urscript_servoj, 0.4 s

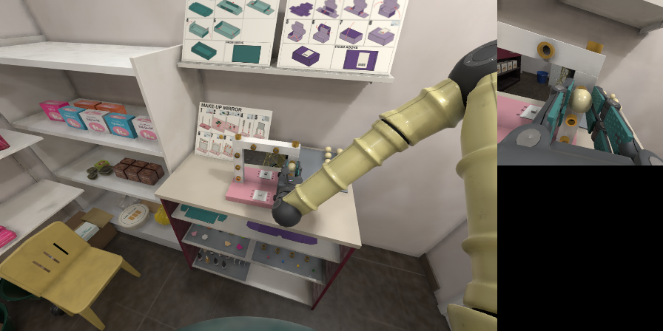R joints 121 22 34 133 13 99 142, 721 -131 196, 98 -19 -9, -19 -98 0, 32. Torso joints 676. Base. Camera 137 4 676, 78 4 -63, 5 -100 0
servoj([2.1036, 0.3783, 0.5965, 2.3178, 0.2241, 1.7267, 2.4848])
rq_move(183)
set_torso([0.676])
set_base([0.000, 0.000, 0.0000])

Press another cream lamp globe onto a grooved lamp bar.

servoj([2.1023, 0.3779, 0.5973, 2.3220, 0.2252, 1.7309, 2.4860])
rq_move(157)
set_base([0.000, 0.000, -0.0004])
